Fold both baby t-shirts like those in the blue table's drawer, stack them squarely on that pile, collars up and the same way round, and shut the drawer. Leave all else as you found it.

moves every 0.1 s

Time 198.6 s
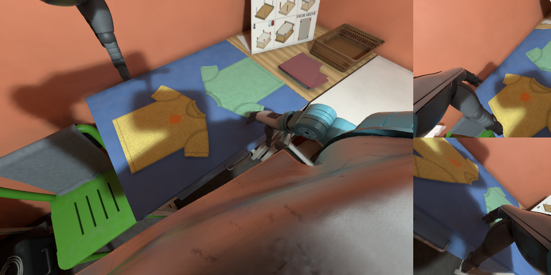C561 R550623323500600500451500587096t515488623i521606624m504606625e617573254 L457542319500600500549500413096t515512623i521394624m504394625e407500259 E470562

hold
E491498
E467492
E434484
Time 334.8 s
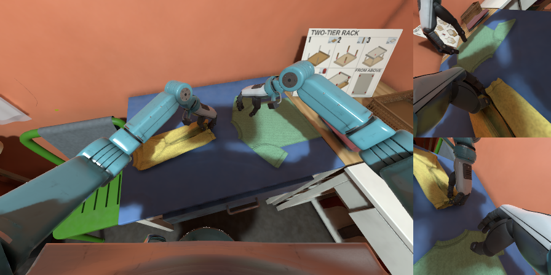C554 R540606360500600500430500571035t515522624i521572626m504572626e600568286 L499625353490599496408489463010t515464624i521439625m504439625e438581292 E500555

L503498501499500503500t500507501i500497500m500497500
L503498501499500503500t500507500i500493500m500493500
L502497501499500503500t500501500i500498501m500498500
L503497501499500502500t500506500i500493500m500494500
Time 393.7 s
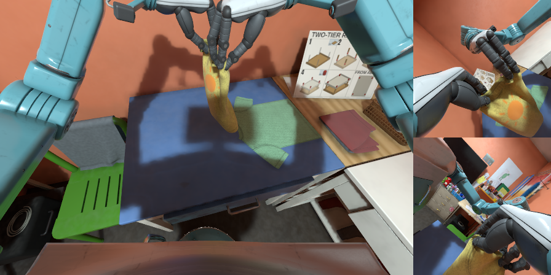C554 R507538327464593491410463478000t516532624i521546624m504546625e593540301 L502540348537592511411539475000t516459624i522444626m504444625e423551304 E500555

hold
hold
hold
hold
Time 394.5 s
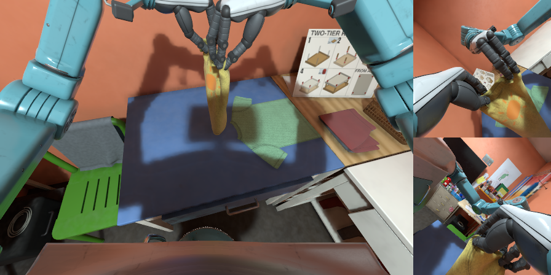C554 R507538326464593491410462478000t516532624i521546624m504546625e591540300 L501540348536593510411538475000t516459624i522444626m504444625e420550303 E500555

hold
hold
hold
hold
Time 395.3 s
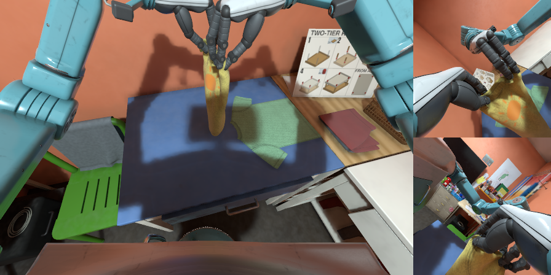C554 R507538326463593491410462478000t516532624i521546624m504546625e590540300 L501540348536593510411538475000t516459624i522444626m504444625e420550303 E500555

hold
hold
hold
hold
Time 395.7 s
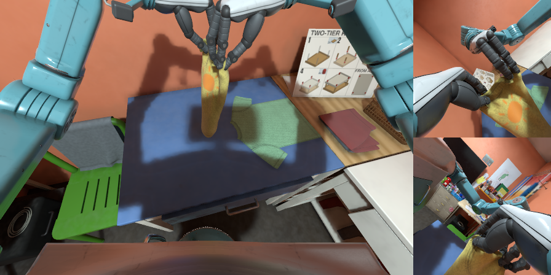C554 R507538326463593491410462478000t516532624i521546624m504546625e590540300 L501540348536593510411538475000t516459624i522444626m504444625e420550303 E500555

hold
hold
hold
hold
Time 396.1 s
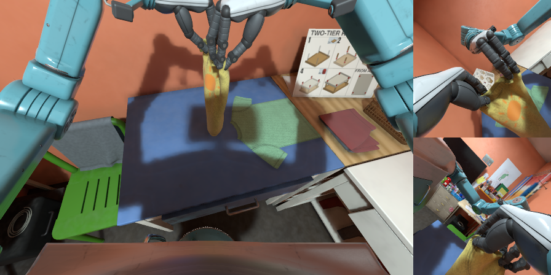C554 R507538326463593491410462478000t516532624i521546624m504546625e590540300 L501540348536593510411538475000t516459624i522444626m504444625e420550303 E500555

hold
hold
hold
hold
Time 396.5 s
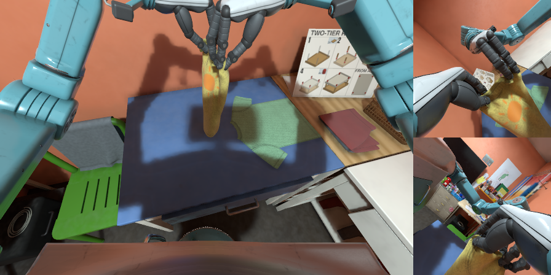C554 R507538326463593491410462478000t516532624i521546624m504546625e590540300 L501540348536593510411538475000t516459624i522444626m504444625e420550303 E500555

hold
hold
Ri496479488
hold
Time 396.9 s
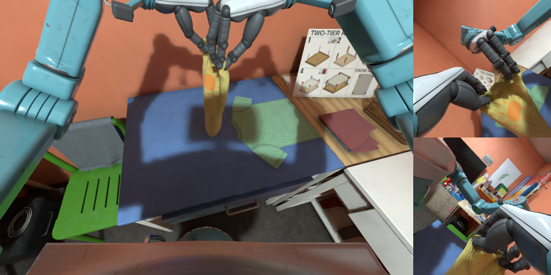C554 R507538326463593491410462478000t516532624i521546624m504546625e590540300 L501540348536593510411538475000t516459624i522444626m504444625e420550303 E500555

hold
hold
Ri496479488
hold
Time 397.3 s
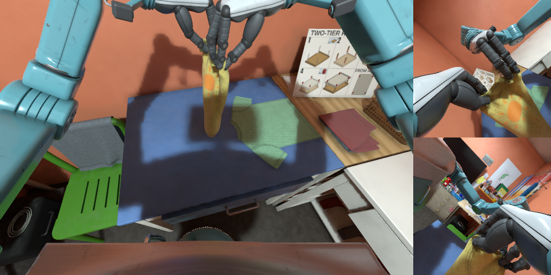C554 R507538326463593491410462478000t516532624i521546624m504546625e590540300 L501540348536593510411538475000t516459624i522444626m504444625e420550303 E500555

hold
hold
hold
hold
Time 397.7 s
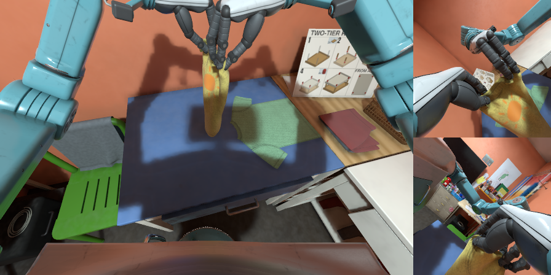C554 R507538326463593491410462478000t516532624i521546624m504546625e590540300 L501540348536593510411538475000t516459624i522444626m504444625e420550303 E500555

hold
R502501501 L502501501
R513506503500500498500 L513506503500500501500
R525511506501500496500 L525511506499500502500
R531514508501500495500 L533514508499500503500
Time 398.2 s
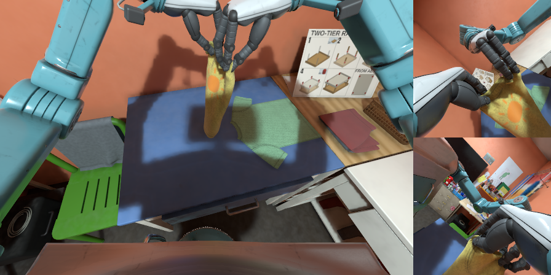C554 R512540327466594492409465478000t516532624i521546624m504546625e593541299 L506542349535593510410536475000t516459624i522444626m504444625e424550304 E500555

R527515507501500495500 L529515507
R502517501502500494500 L503518501500500502500
R474520494502500493500 L475520494500500502500
R458521489502500493500e481499510 L459521491500500502500
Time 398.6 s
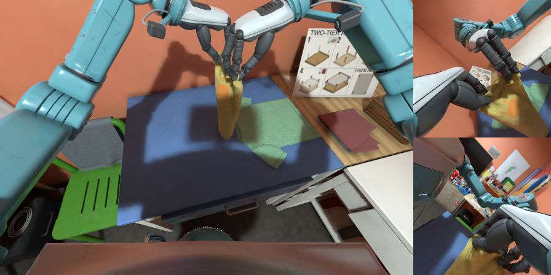C554 R513548328474596494407473477000t516532624i521546624m504546625e593543298 L508550349532594509409533475000t516459624i522444626m504445625e425553304 E500555

R457521489502500493500 L458521490499500502500
R463521490502500493500 L464522490499500503500
R466522491501500494500 L467523491
R467524491502500494500 L468524492499500502500
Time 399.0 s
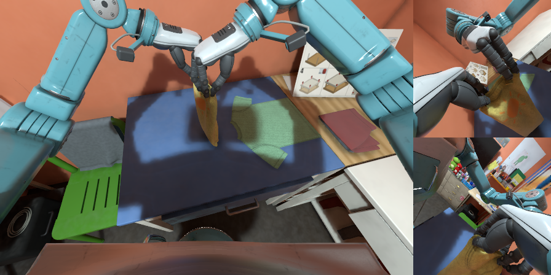C554 R498556324483599496404483477000t516532624i521546624m504546625e584542302 L492558345529595509408530474000t516459624i522444626m504445625e412560298 E500555

R467524492502500494500 L469524493
R468524492502500494500 L470524493499500502500
R469524492502500494500 L470524492499500502500
R470526492502500494500e475501504 L470527492
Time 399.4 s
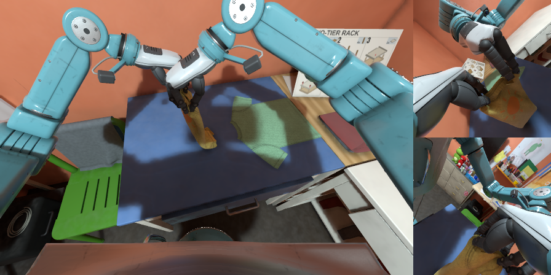C554 R486565321491600498403491476000t516532624i521546624m504546625e573544305 L481567343527596508408529474000t516459624i522444626m504445625e402566290 E500555

R471528492501500494500e474501503 L472529493499500502500
R471529493502500494500 L473530494
R472530493502501494500 L473530494499500502500
R472530493502500494500 L473530493499500502500
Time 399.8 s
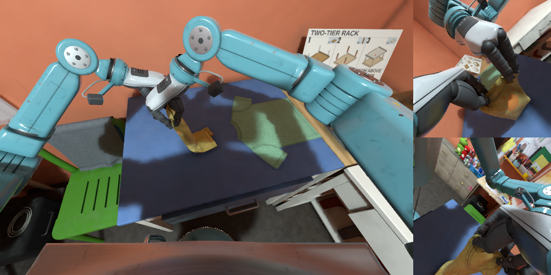C554 R473579318501600500403501476000t516532624i521546624m504546625e562545306 L468581340525597507407526473000t516459624i522444626m504445625e394571281 E500555

R473530493502500494500 L474530493
R474530493 L476530494500501502500
R476530494501500498500e477505497 L478529495500500502500
R478530494e479501497 L480530495499500502500
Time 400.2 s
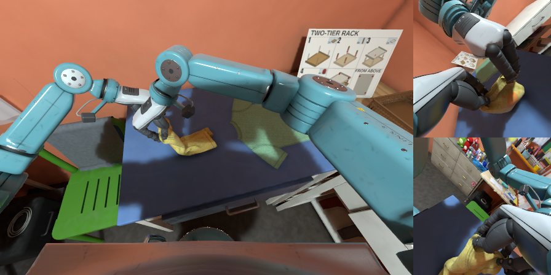C554 R463592315508600502403508476000t516532624i521546624m504546625e550548305 L458593337523597507407524474000t516459624i522444626m504445625e389574272 E500555

R478529495501500499500e478503496 L480530495499500502500
R478530494501500498500 L479530495499500502500
R478530494 L480530495500500502500
R478531495 L482530496500500502500
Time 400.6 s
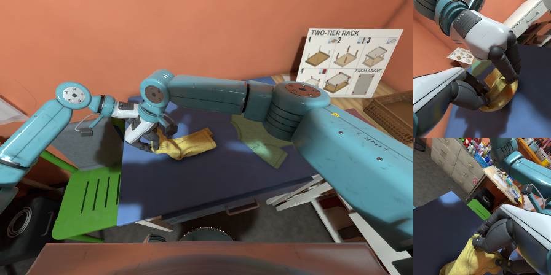C554 R453604313510599502403511476000t516532624i521546624m504546625e540551302 L449606335521598506406521474000t516459624i522444626m504445625e386576266 E500555

R480533495500500501500 L484531497499500503500
R481534495 L485532497499500503500
R482532495500500502500 L486530497e498502492
R488520496 L491519497500500502500
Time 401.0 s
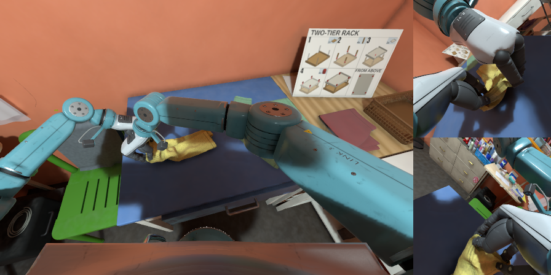C554 R445618311509600502403509476000t516532624i521546624m504546625e531558297 L443619333518598505405518473000t516459624i522444626m504445625e385578262 E500555

R496508499
L500501500
hold
hold
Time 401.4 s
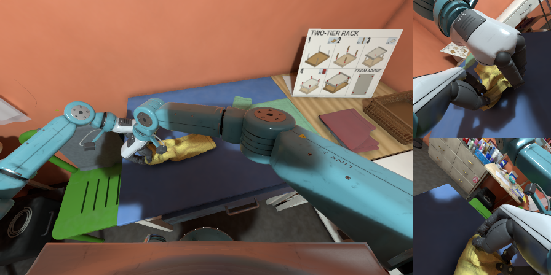C554 R444620311508600502403508476000t516532624i521546624m504546625e530560296 L442621333516599505405517473000t516459624i522444626m504445625e385578262 E500555

hold
hold
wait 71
R494505498499502504500 L494504498
R488510497498502508500 L488509497
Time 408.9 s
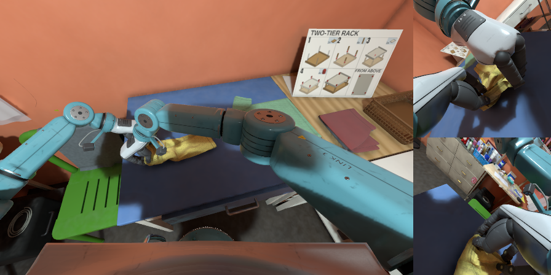C554 R442621311505600501403505477000t516532624i521546624m504546625e530560296 L440622333516599505405517473000t516459624i522444626m504445625e384578261 E500555

R485513496498502510500 L484511496
R486512497498502510500 L486511497
R492512498498502508500 L492511498
R498511500499501505500t503533486 L498510500t503468483i497525488
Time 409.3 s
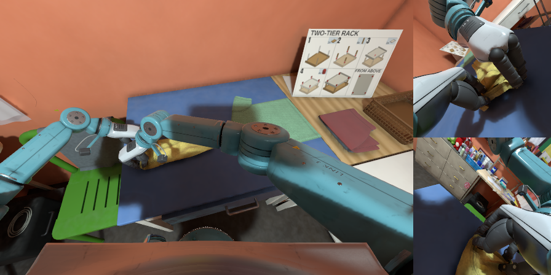C554 R438626309493600498402492480000t516532624i521546624m504546625e529567293 L436626332517598505405517473000t516459624i522444626m504445624e383578259 E500555

R500507500t502526490i498486492m501494495 L498507500500500499500t502476489i497519492m501506497
R499502500500500502500t500516497i499499499m501502498 L496504499t500491496i499508496m501502499
R497500499t499502500i500514502m500513501 L494502498t500508500i501495499m500493501
R496500499499500502500t499505500i500508500m500508500 L493501498500500500500t500504500i503499499m500498501
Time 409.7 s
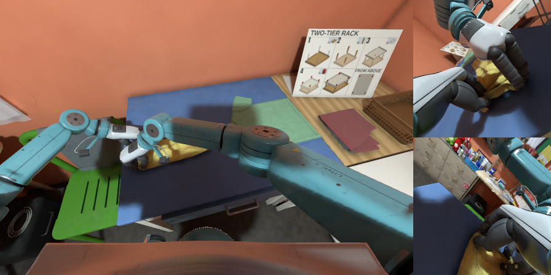C554 R437627309490599498403490480005t516535624i521555626m504555626e530569292 L434627331518598505405518473007t516463624i521441625m504441625e383578258 E500555

R496499499499500502500t499498500i500512499m500511499 L493501498t499509500i501494499m500493501
R497499499500500502500t499500500i500505499m500504499 L493500498500500499500i501497500m500496501
R497500499500500502500t500493500i500507500m500507500 L493500498t500509500i501491500m500490500
R497500499t500495500i500502501m500502501 L493500498t500503500i501495500m500494500
